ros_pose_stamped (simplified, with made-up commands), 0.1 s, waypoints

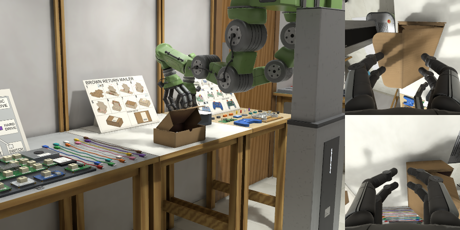R 627 -101 120, 3 15 -99, -100 7 -2, 20, tips 18 -18 147, 18 18 147, -18 18 147, -18 -18 147. L 529 50 177, -26 -13 -96, 97 -2 -26, 81, tips 18 48 147, 18 -49 147, -18 -48 147, -18 48 147. Base. Camera -772 1524 500, 66 -73 -18, -74 -67 0
right_pose: {position: {x: 0.6272, y: -0.1006, z: 0.1204}, orientation: {x: -0.681, y: 0.728, z: 0.045, w: 0.066}}
right_gripper: {position: 0.0202}
right_thumb: {thumb_x: 0.0185, thumb_y: -0.0177, thumb_z: 0.1467}
right_index: {index_x: 0.0184, index_y: 0.0185, index_z: 0.1465}
right_middle: {middle_x: -0.0184, middle_y: 0.0181, middle_z: 0.1468}
right_ring: {ring_x: -0.0184, ring_y: -0.0178, ring_z: 0.1469}
left_pose: {position: {x: 0.5288, y: 0.0495, z: 0.1770}, orientation: {x: -0.701, y: -0.697, z: 0.141, w: 0.046}}
left_gripper: {position: 0.0807}
left_thumb: {thumb_x: 0.0184, thumb_y: 0.0481, thumb_z: 0.1468}
left_index: {index_x: 0.0184, index_y: -0.0486, index_z: 0.1471}
left_middle: {middle_x: -0.0184, middle_y: -0.0481, middle_z: 0.1468}
left_ring: {ring_x: -0.0184, ring_y: 0.0478, ring_z: 0.1470}
base: {forward: 0.0000, left: 0.0000, turn_left: 0.000}

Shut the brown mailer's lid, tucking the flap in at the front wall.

right_pose: {position: {x: 0.6515, y: -0.0400, z: 0.1073}, orientation: {x: -0.692, y: 0.714, z: 0.073, w: 0.081}}
right_gripper: {position: 0.0203}
right_thumb: {thumb_x: 0.0185, thumb_y: -0.0172, thumb_z: 0.1462}
right_index: {index_x: 0.0184, index_y: 0.0193, index_z: 0.1461}
right_middle: {middle_x: -0.0184, middle_y: 0.0190, middle_z: 0.1464}
right_ring: {ring_x: -0.0184, ring_y: -0.0175, ring_z: 0.1462}
left_pose: {position: {x: 0.5276, y: 0.0498, z: 0.1780}, orientation: {x: -0.700, y: -0.699, z: 0.137, w: 0.043}}
left_gripper: {position: 0.0810}
left_thumb: {thumb_x: 0.0184, thumb_y: 0.0485, thumb_z: 0.1468}
left_index: {index_x: 0.0184, index_y: -0.0484, index_z: 0.1471}
left_middle: {middle_x: -0.0184, middle_y: -0.0483, middle_z: 0.1468}
left_ring: {ring_x: -0.0184, ring_y: 0.0479, ring_z: 0.1470}
base: {forward: 0.0004, left: 0.0000, turn_left: 0.000}
